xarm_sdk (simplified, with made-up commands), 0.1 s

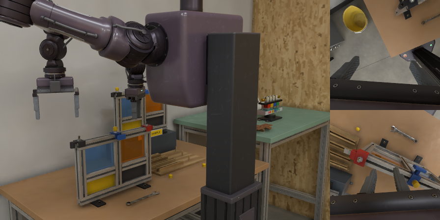R 447 -102 1041, 0 0 -100, -50 86 0, 36. L 362 304 1116, 0 0 -100, -50 -87 0, 110. Base. Camera -686 856 1344, 70 -69 -19, -71 -71 -1
right.set_servo_cartesian([446.5, -102.1, 1040.7, 179.7, 0.0, -149.8])
right.set_gripper_position(275)
left.set_servo_cartesian([362.3, 304.4, 1116.2, 179.9, 0.2, -30.1])
left.set_gripper_position(850)
base.move(0.0, 0.0, 0.0)

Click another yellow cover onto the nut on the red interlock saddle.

right.set_servo_cartesian([439.6, -163.3, 1030.1, 179.8, -0.2, -149.8])
left.set_servo_cartesian([362.8, 304.9, 1115.5, 180.0, 0.3, -30.1])
base.move(0.0, 0.1, 0.0)
